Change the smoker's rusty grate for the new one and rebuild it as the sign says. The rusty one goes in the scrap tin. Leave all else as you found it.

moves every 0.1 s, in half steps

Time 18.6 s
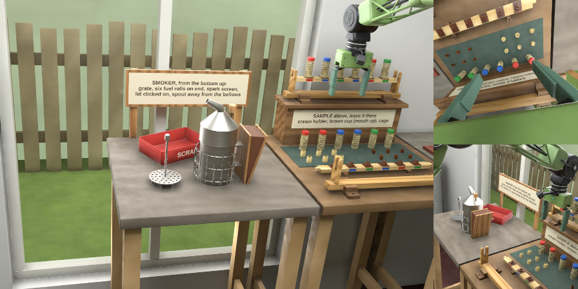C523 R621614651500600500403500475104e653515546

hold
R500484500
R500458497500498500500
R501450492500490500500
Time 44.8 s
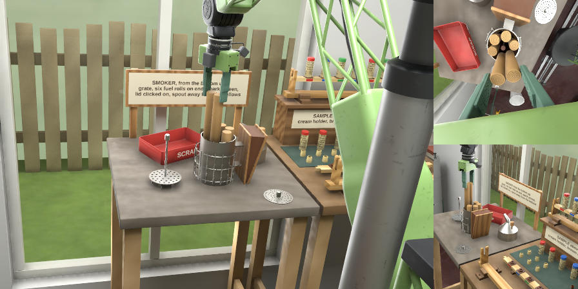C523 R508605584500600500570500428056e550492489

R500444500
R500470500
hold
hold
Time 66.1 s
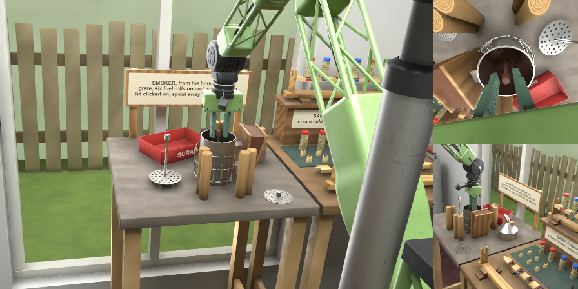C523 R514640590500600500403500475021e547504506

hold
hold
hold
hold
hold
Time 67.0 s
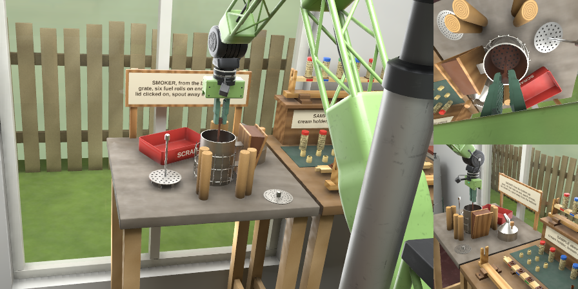C523 R514627590500600500403499475013e549499500

R500392500
R500392500
R498398501
R497404505
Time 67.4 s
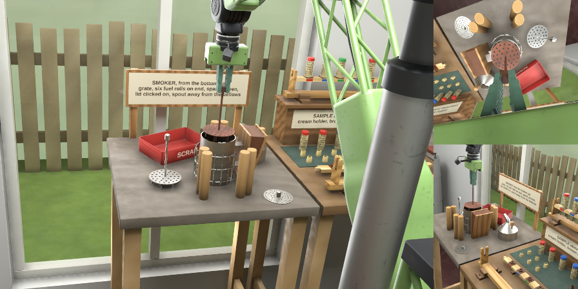C523 R514603590500600500403500475013e553493492

R486432518
R471462538
R453486560
R441500577
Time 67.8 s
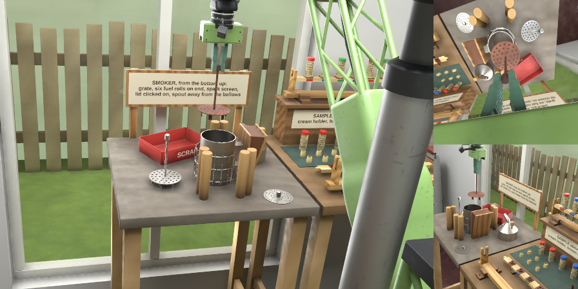C523 R508592597500600499403500475013e550496495

R436506586
R434508588
R433506586
R434508585
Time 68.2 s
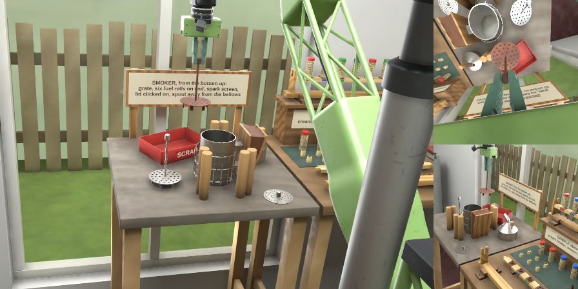C523 R493593617500600499403500475013e539512513

R441512577
R451518567
R466542544
R482570522
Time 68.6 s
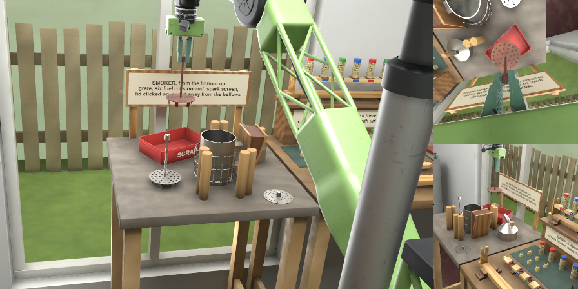C523 R482599631500600499403500475013e531530526

R493588508
R498596501
R502582499
R500558500
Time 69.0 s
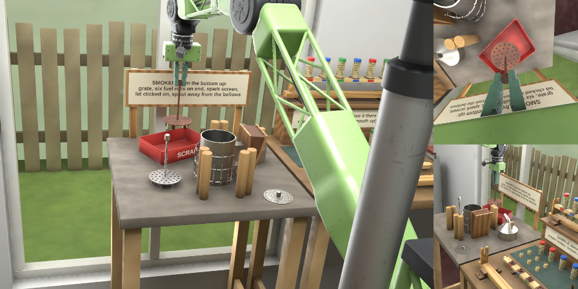C523 R481618632500600500403500475013e529534529

R500530500
hold
hold
hold
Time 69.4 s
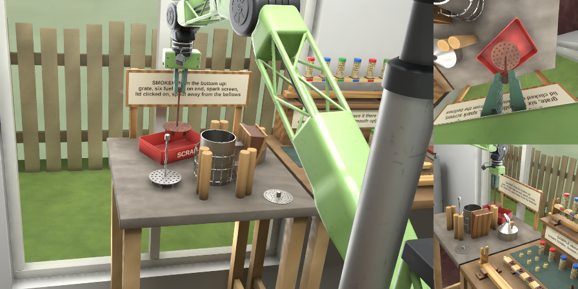C523 R481622632500600500403500475013e529534529

hold
hold
hold
R503528498
R505556496
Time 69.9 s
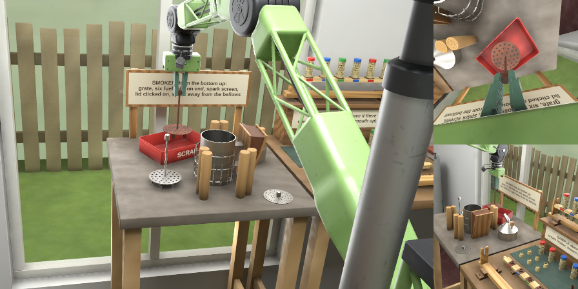C523 R482626631500600500403500475013e529535530

R503568498
R500562497
R500546500
R500530500
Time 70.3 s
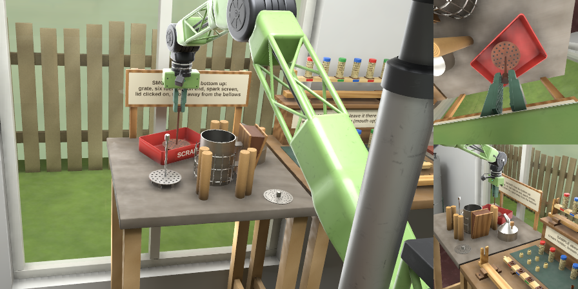C523 R482639631500600500403500475013e528538532

R500514500
hold
R500500500
hold
R500500500500500500521
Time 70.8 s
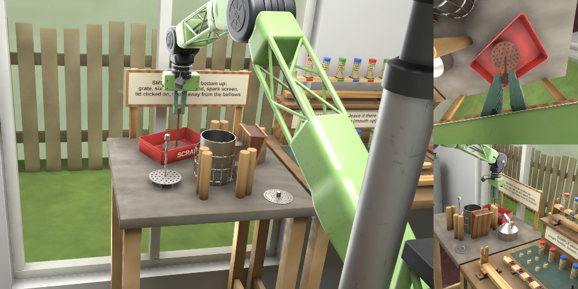C523 R482640631500600500403500475013e528539532

hold
hold
hold
hold
hold
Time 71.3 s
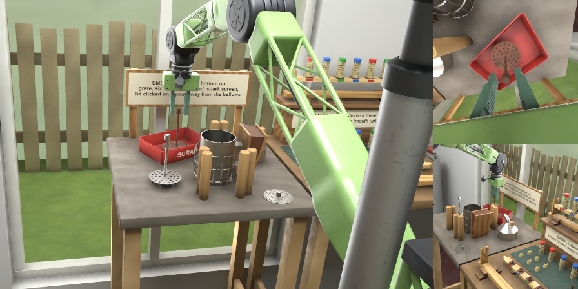C523 R482640631500600500403500475034e528539532

R500468500
R500440497
R499432483
R495446468500500500504
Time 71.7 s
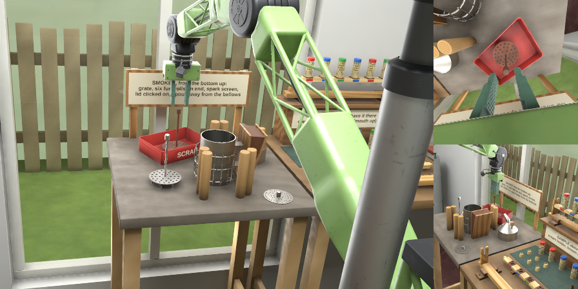C523 R482630630500600500403499475034e529534529

R494468441
R494490415
R493504401
R491508398
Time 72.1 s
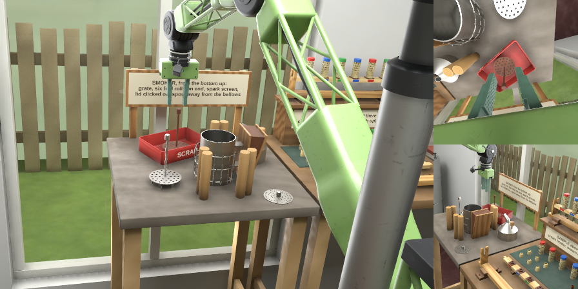C523 R481626613499600500403500475038e530520517

R490510396499500498500
R492510397
R492508397
R492508402
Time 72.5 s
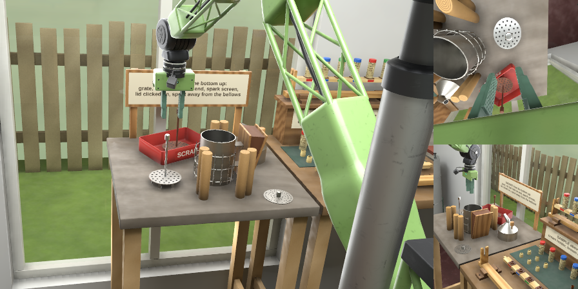C523 R479628590500600500403500475038e529508502

R492508419
R495506445
R499502473
hold
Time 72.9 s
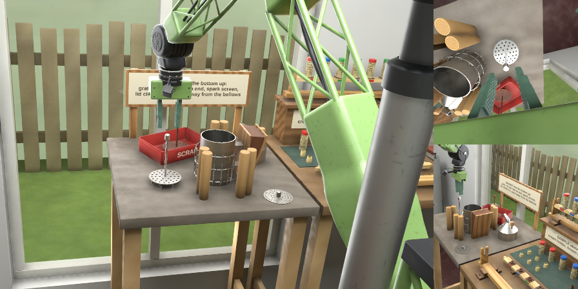C523 R478629577500600500403500475038e529503495

hold
R498502501
hold
hold
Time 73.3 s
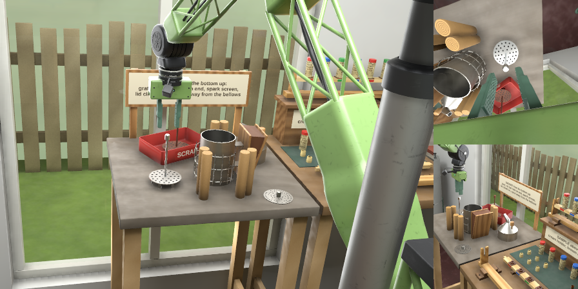C523 R477630577500600500403500475038e529503495

hold
R500522500502500499500
R499546498
R499552498
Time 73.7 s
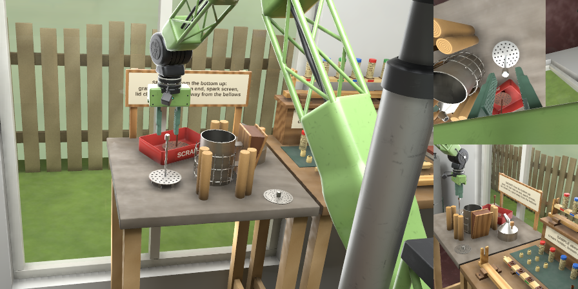C523 R477636576501600500403501475038e528505497

R502542499
R502524499
hold
R500500500
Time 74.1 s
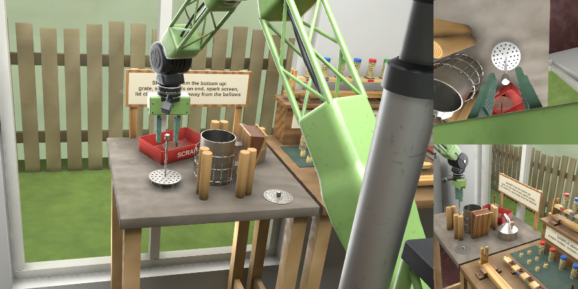C523 R477640576501600500403501475038e526507499

R500500500500500500462
hold
hold
hold
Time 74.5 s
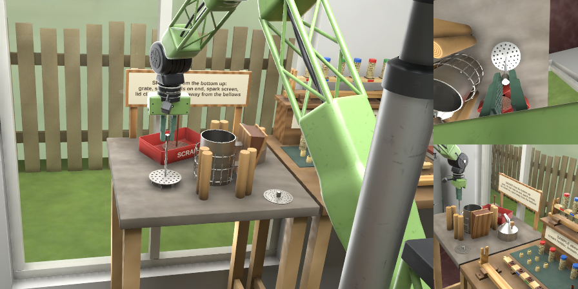C523 R477641576501600500403501475013e526507499

hold
hold
hold
hold
R500468500
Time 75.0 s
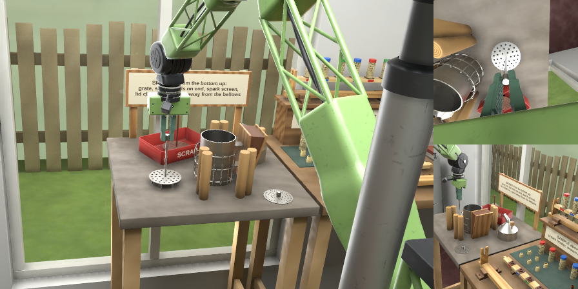C523 R477641576501600500403501475013e526507499

R500434500
R500406500
R498398501
R500392500
